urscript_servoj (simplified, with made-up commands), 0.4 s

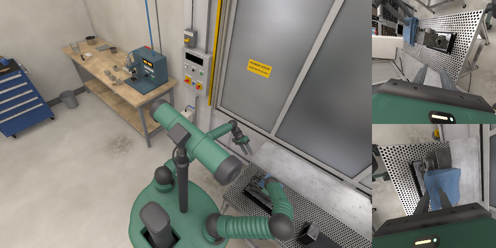R joints 71 46 71 119 -74 37 -46, 531 -297 248, 42 0 -91, 91 -1 42, 29. L joints -1 85 63 12 -18 81 -172, 682 -60 261, 0 -71 -71, 0 71 -71, 39. Torso joints 729. Base. Camera -235 -289 1442, 50 48 -72, 69 -72 -1
right: servoj([1.2352, 0.7953, 1.2361, 2.0795, -1.2920, 0.6381, -0.8022])
right: rq_move(189)
left: servoj([-0.0216, 1.4922, 1.0955, 0.2095, -0.3127, 1.4126, -3.0104])
left: rq_move(165)
set_torso([0.729])
set_base([0.000, 0.000, 0.0000])

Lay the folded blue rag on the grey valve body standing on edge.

right: servoj([1.2837, 0.7673, 1.2865, 2.0985, -1.2449, 0.6498, -0.8338])
left: servoj([-0.0165, 1.4895, 1.0957, 0.2204, -0.3125, 1.4086, -3.0084])
